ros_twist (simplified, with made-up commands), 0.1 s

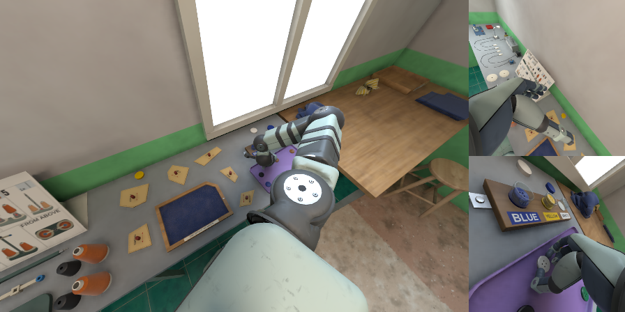R 258 -516 4, 0 1 -100, 4 -100 -1, 15, tips 14 19 91, 15 56 92, 5 37 62, -8 34 55. L 467 123 626, 48 -68 -56, -56 -73 40, 81, tips 13 10 103, 18 -89 104, 3 -89 105, -11 -90 102. Base. Head -50 54. Camera 100 -58 707, 38 -45 -81, -77 -64 0

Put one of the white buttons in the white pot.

right_twist: {linear: {x: 0.000, y: 0.000, z: 0.005}, angular: {x: 0.00, y: 0.00, z: 0.00}}
right_gripper: {position: 0.010}
right_thumb: {thumb_x: -0.002, thumb_y: -0.010, thumb_z: -0.005}
right_index: {index_x: 0.000, index_y: 0.000, index_z: 0.000}
right_middle: {middle_x: 0.000, middle_y: 0.000, middle_z: 0.000}
right_ring: {ring_x: 0.000, ring_y: 0.000, ring_z: 0.000}
left_twist: {linear: {x: 0.000, y: 0.000, z: 0.000}, angular: {x: 0.00, y: 0.00, z: 0.00}}
left_gripper: {position: 0.081}
left_thumb: {thumb_x: 0.000, thumb_y: 0.000, thumb_z: 0.000}
left_index: {index_x: 0.000, index_y: 0.000, index_z: 0.000}
left_middle: {middle_x: 0.000, middle_y: 0.000, middle_z: 0.000}
left_ring: {ring_x: 0.000, ring_y: 0.000, ring_z: 0.000}
cmd_vel: {linear: {x: 0.000, y: 0.000}, angular: {z: 0.00}}
head: {pan: 0.00, tilt: 0.00}
